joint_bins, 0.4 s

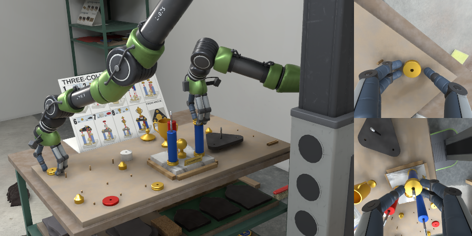R joints -44 -1 110 -32 -85 -130, 409 22 176, -3 -2 -100, -98 18 2, 28, tips 0 -24 144, 12 22 146, -12 21 146. L joints 20 35 34 -12 -30 -162, 662 446 35, 0 0 -100, 87 49 0, 45, tips 0 31 145, 12 -31 147, -12 -30 147. Torso joints 781. Base. Camera -659 840 638, 78 -54 -32, -58 -82 -4

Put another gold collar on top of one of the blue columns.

128 128 128 128 128 128 30 128 120 130 128 135 130 128 135 130 128 128 128 128 128 128 70 128 125 128 128 131 128 128 132 128 128 128 128 128
